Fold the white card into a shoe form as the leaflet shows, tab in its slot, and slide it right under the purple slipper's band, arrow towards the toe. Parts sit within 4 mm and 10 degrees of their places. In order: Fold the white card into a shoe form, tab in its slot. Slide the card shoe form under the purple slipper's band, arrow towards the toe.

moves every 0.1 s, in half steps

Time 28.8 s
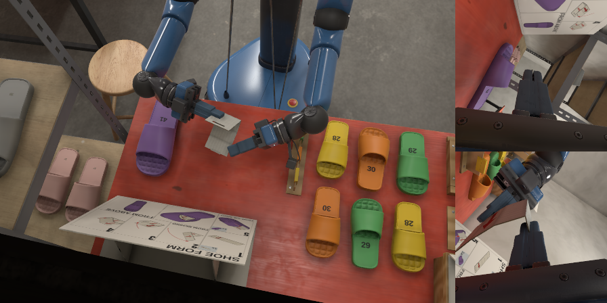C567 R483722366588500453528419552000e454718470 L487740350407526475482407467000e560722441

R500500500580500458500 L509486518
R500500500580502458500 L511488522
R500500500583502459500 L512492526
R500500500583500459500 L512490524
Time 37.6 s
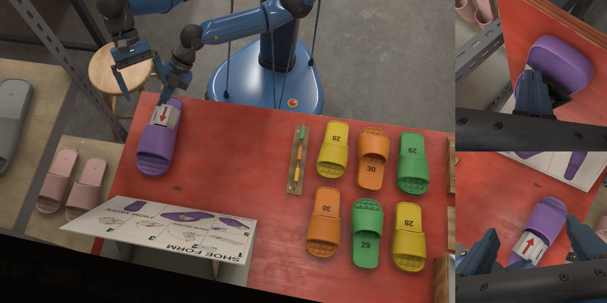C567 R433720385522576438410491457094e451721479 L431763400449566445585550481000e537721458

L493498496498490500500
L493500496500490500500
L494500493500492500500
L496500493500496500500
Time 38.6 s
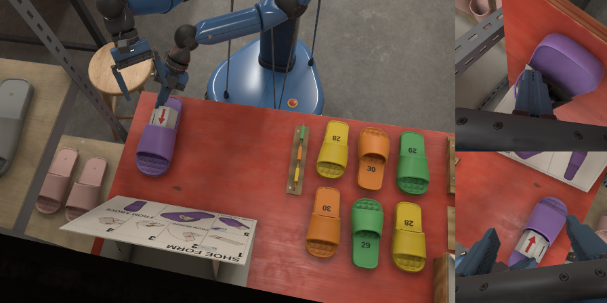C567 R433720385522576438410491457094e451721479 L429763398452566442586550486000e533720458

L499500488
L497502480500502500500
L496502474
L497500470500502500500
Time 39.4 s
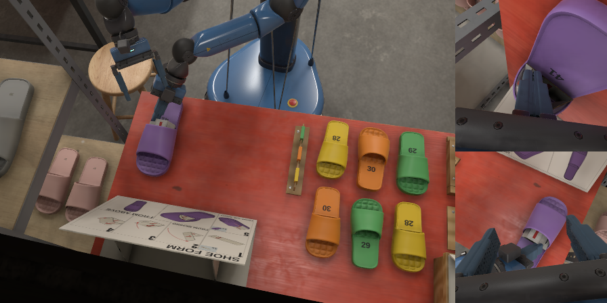C567 R433720385522576438410491457094e451721479 L427764387451566443585550484000e529717452

L494504468496500501500
L496504474494500501500
L497506478494500501500
L496504483494500501500
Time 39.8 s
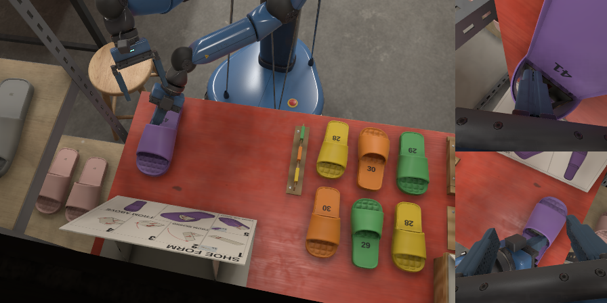C567 R433720385522576438410491457094e451721479 L426765381450563441585550482000e526715449

L497502486
L499502494
hold
hold
L500500500500500500510
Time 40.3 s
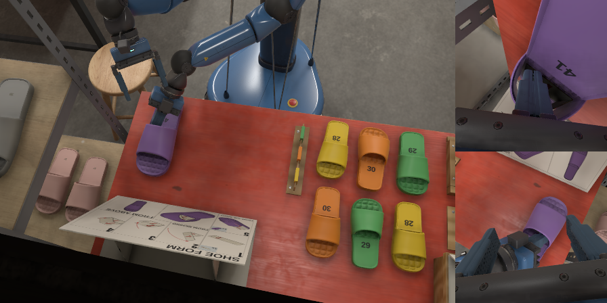C567 R433720385522576438410491457094e451721479 L425766379450562440585550481000e525715449

L500500500500500500509
hold
hold
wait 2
R500498502 L502500501
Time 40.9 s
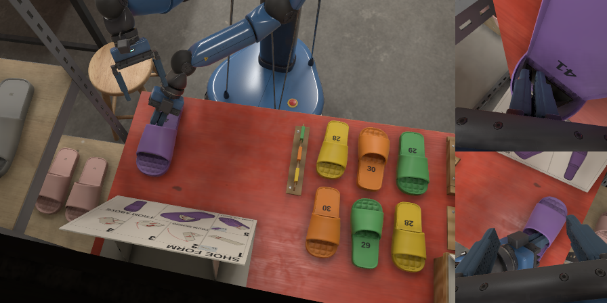C567 R433720385522576438410491457094e451721479 L425766379450562440584550481009e525715449

R499498506 L503496503
R499498513 L506492509
R497496521 L510486514
R498494527 L518478522
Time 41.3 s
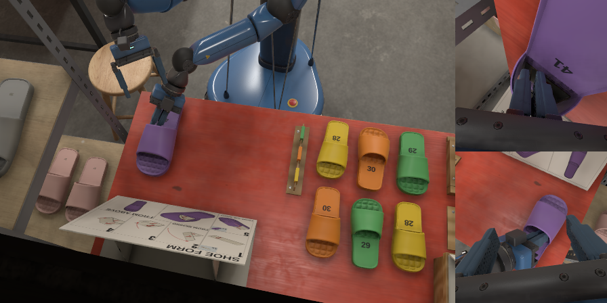C567 R432719388522576439410491457094e451722481 L427764380450562440585550481009e527716450

R498494527 L524468529
R496494528 L529462536500500500540
R497494530 L535456543500500500540
R499494529 L538454546500500500540
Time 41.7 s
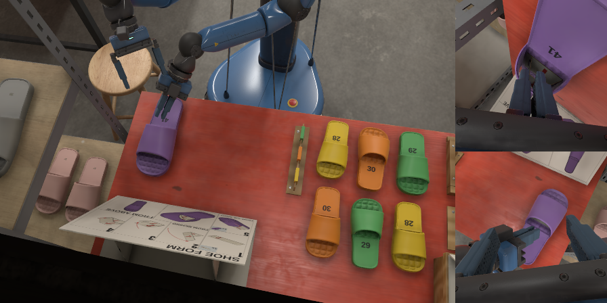C567 R432718394522576438410491457094e452723485 L433756388450562440584550481015e536721456

R500494527 L538452548500500500535
R499496523 L533458541
R499498515 L521470528
R500498508 L512484514
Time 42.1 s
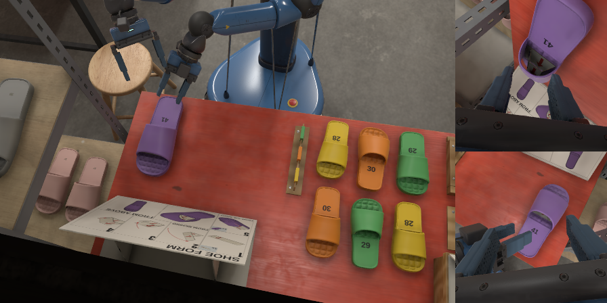C567 R432717399522576438410491457094e453724487 L440747397450562440584550481050e544724460

R500500502 L503494505
hold
hold
hold
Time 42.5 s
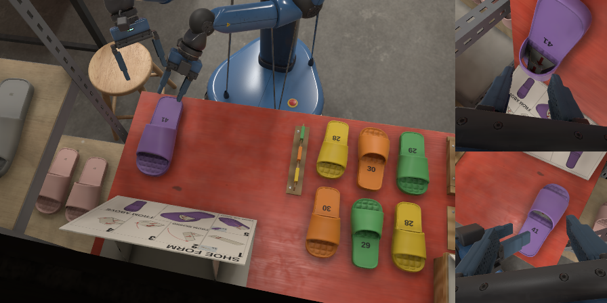C567 R432717399522576438410491457094e453724488 L441746398450562440584550481050e544724460

hold
hold
hold
hold
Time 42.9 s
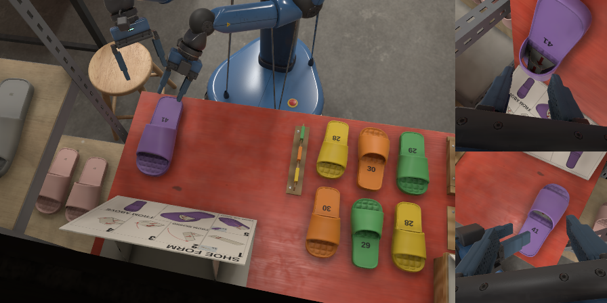C567 R432717399522576438410491457094e453724488 L441746398450562440584550481050e544724460

hold
hold
hold
hold
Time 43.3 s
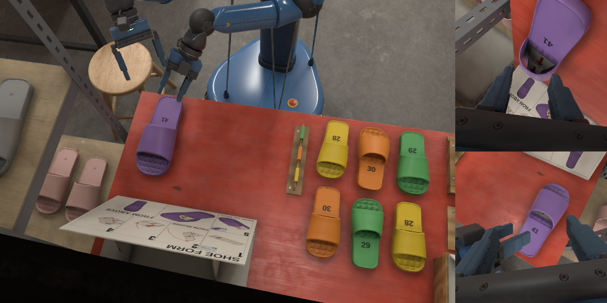C567 R432717399522576438410491457094e453724487 L441746398450562440584550481050e544724460

done
